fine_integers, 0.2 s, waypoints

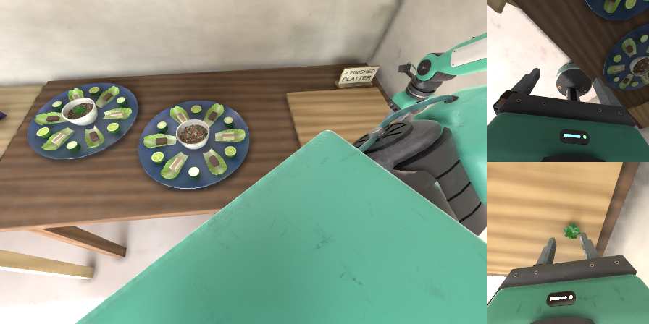R 171 -779 78, 1 0 -100, -34 -94 0, 50. L 609 202 351, 0 0 -100, 0 -100 0, 110. Head -40 58. Camera 106 -47 642, 40 -34 -85, -64 -77 0
17085,-77879,7770,-30929,5365,-147,4989,60858,20155,35094,-31407,-8,24,11000,-6996,10106

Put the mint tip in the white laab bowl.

16542,-78738,6429,-31025,5306,-106,4989,60887,20174,35068,-31415,-9,34,11000,-6994,10106
